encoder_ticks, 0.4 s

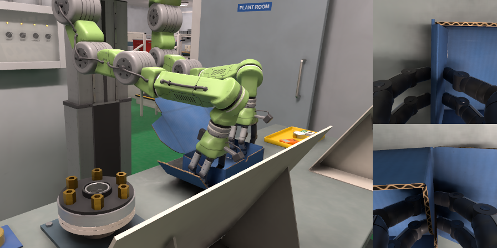R joints -9 25 48 16 137 129 -127, 555 -109 900, -26 1 -97, 0 -100 -1, 0, tips 18 -9 143, 18 4 142, -18 7 143, -18 -5 143. L joints -10 -2 68 35 136 126 -123, 545 116 926, 1 -1 -100, 2 -100 1, 9, tips 18 15 145, 18 -10 143, -18 -10 143, -18 15 145. Torso joints 771. Base. Camera 999 -721 1269, -62 74 -27, 76 65 5
1945,2329,2592,2227,3602,3514,606,0,18,-9,143,18,4,142,-18,7,143,-18,-5,143,1936,2029,2818,2450,3597,3478,648,9,18,15,145,18,-10,143,-18,-10,143,-18,15,145,771,0,0,2048

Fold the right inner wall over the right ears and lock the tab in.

1945,2329,2573,2226,3607,3502,614,0,18,10,134,18,-21,126,-18,-21,126,-18,22,125,1937,2031,2823,2445,3589,3485,643,0,18,-6,134,18,17,128,-18,16,129,-18,-16,128,771,0,0,2048
